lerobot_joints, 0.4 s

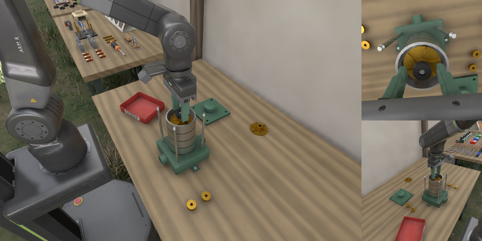R joints 17 21 99 0 60 167, 422 -177 203, 0 0 -100, 7 100 0, 48. Torso joints 433. Camera 206 -574 604, 34 63 -70, 86 -51 -4
{"j1.pos": 16.6, "j2.pos": 21.5, "j3.pos": 98.8, "j4.pos": -0.2, "j5.pos": 59.9, "j6.pos": 167.4, "grip.pos": 43, "t1.pos": 432.8}

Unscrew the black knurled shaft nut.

{"j1.pos": 16.6, "j2.pos": 21.7, "j3.pos": 98.9, "j4.pos": -0.2, "j5.pos": 59.6, "j6.pos": 167.4, "grip.pos": 0, "t1.pos": 432.8}
